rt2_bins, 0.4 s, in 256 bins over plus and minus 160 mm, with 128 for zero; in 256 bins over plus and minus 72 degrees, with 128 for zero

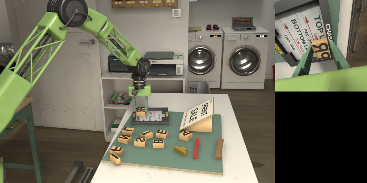R 860 259 37, 1 0 -100, -89 46 -1, 50. Base. Camera 284 -1084 651, 37 87 -33, 92 -40 -3

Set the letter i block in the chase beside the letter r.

0 104 96 149 128 128 119 103 128 128 128
